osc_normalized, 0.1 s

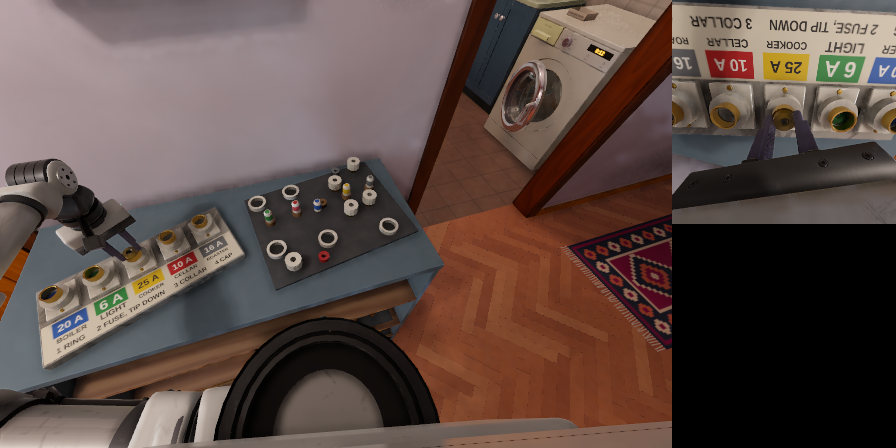R 597 461 879, 0 0 -100, -75 66 0, 26. Base. Camera 244 -5 1419, 60 -4 -80, -6 -100 0

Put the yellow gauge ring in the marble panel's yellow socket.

[0.000, 0.000, 0.000, 0.000, 0.000, 0.000, 0.29, 0.000, 0.000, 0.000]
